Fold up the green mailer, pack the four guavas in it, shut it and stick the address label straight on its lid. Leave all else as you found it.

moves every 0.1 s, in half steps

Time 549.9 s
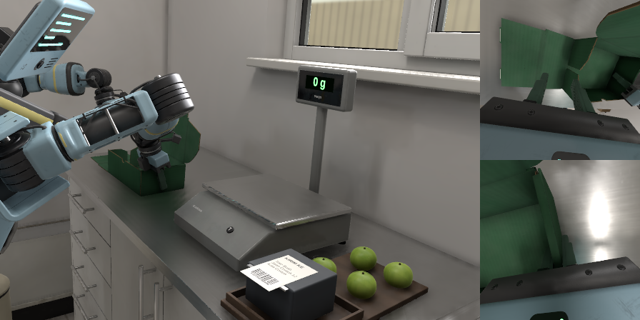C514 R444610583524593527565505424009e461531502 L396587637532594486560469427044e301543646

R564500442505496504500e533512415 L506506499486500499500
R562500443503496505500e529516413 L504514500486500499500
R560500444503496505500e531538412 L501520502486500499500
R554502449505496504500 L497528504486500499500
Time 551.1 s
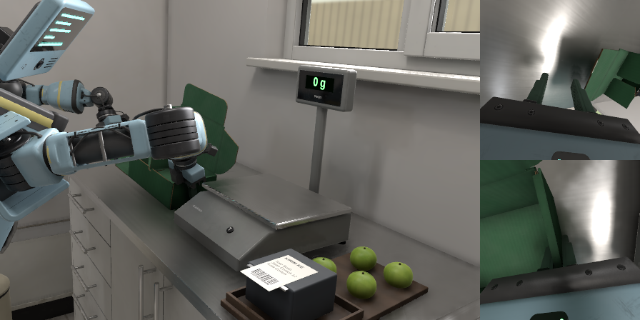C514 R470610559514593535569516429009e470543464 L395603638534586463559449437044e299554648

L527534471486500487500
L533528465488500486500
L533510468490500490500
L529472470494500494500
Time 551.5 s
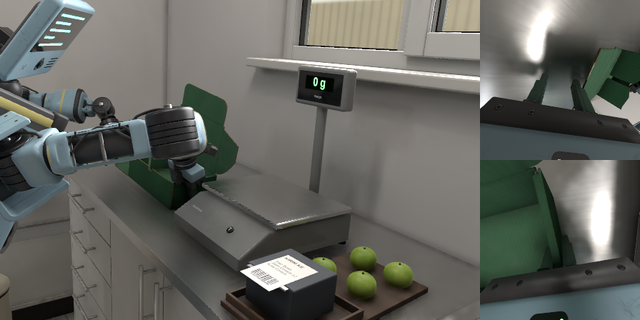C514 R470610559514593535569516429009e470543464 L402607631541579455555439443043e301559649

L527440474496500497500e515472498
L535442464493500492500e520476498
L543464458488500486500
R500502500497500499500 L548488450485500485500
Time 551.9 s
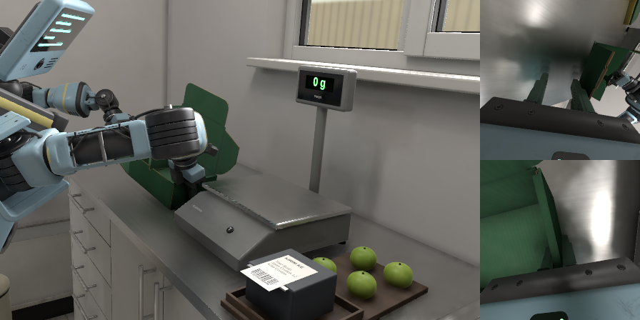C514 R470610559514593535569517429009e470543464 L410596623546573450550432447044e306556648

R498502501496500497500 L551502448485500485500
R498502501495500496500 L550506449486500487500
R498502501492498493500 L543508458491500491500e531510499
R498500501491498491500 L537506463
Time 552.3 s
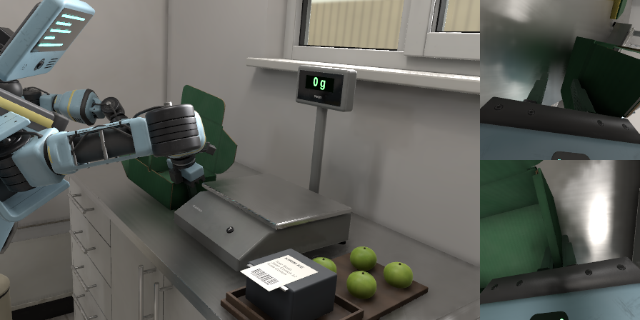C514 R470610559518593531569510429009e470542466 L419598612552565444545424453044e312560648

R499500503491500491500 L531504469
R497500504491500491500 L527502474
R497500504491500491500 L525500475
R498500501491500491500 L524496477
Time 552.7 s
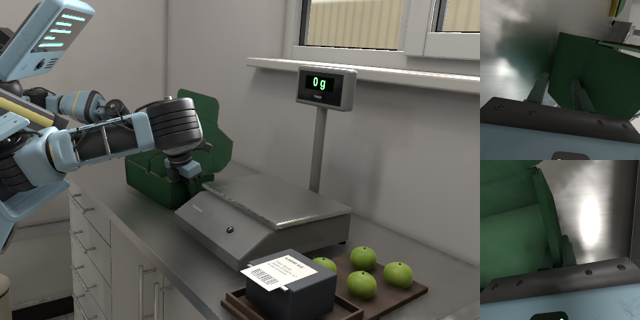C514 R470610560524594525570502428009e470539471 L425598606551565444545424453044e319560647

R500502500491500491500 L524492477
L523486476504500503500
L523484476508500507500
L524486473514500513500
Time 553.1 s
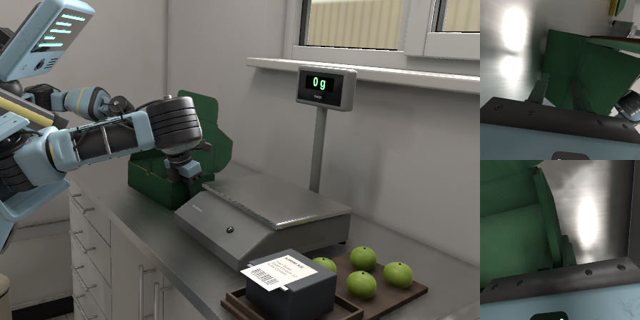C514 R471610559525594525570501428009e470539471 L429595603549569447548428450041e325556646

L524492473519500517500e552446478
Re498496522 L521498472521502518500e556444473
L519506473524502519500
L513520486528500517500
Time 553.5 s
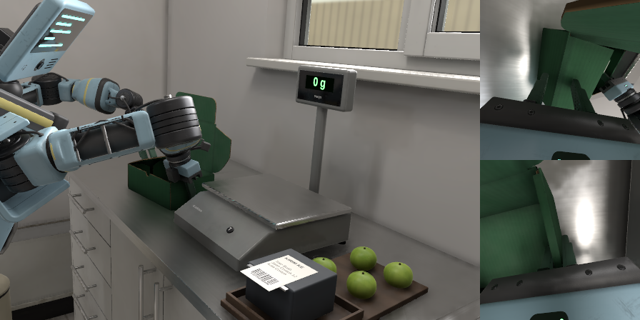C514 R470610559527594522569497428009e469539473 L433595598539583461556445438044e335545640

L508522493531498515500
L503532498535496513500
L502536499535496510500
L499540503535496510500
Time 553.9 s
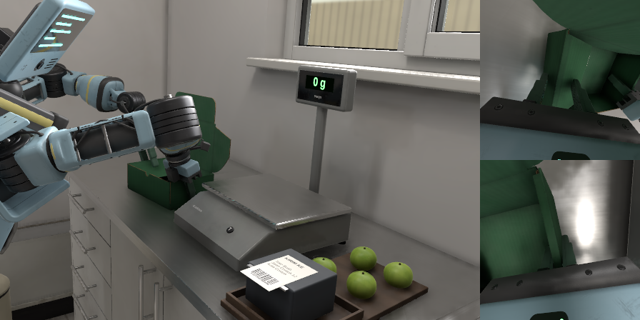C514 R470610559527594522569497428009e469539473 L434601598533593484561466428044e343537634

L496538505534496511500
L496526505523496508500
hold
hold
